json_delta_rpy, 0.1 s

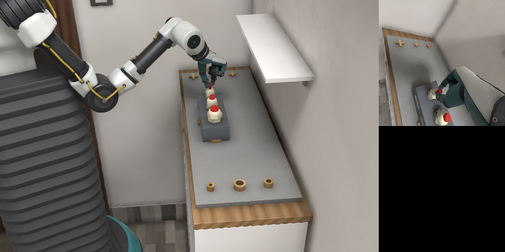R 541 -207 127, 1 -1 -100, 96 29 0, 2, tips 15 35 124, 16 59 125, 7 45 63, -10 43 56, -22 42 51. Base. Camera -85 -1355 796, 36 76 -54, 89 -45 -3

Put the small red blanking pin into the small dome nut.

{"arm": {"position": {"x": 0.2, "y": -0.2, "z": -2.4}, "grip": 0.00}}
